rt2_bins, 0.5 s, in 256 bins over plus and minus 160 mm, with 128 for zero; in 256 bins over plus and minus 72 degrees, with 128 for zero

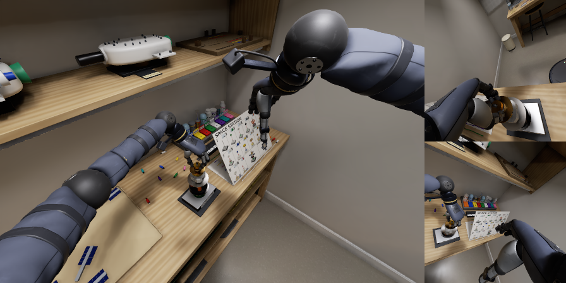R 491 -129 528, 0 0 -100, 100 0 0, 96, tips 15 -12 123, 21 106 124, 4 106 125, -13 107 122, -28 104 102. L 620 44 232, 0 0 -100, 19 98 0, 22, tips 17 -28 124, 24 -65 125, 6 -66 125, -10 -41 57, -22 -41 52. Base. Head -2 41. Camera 134 -3 775, 76 -3 -65, -3 -100 0

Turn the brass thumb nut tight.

0 128 128 128 128 128 128 0 128 128 128 128 128 128 128 128 128 128 128 128 128 128 128 129 128 128 128 128 177 175 128 133 128 128 123 128 128 124 128 128 128 128 128 128 128 128 128 128 128 128
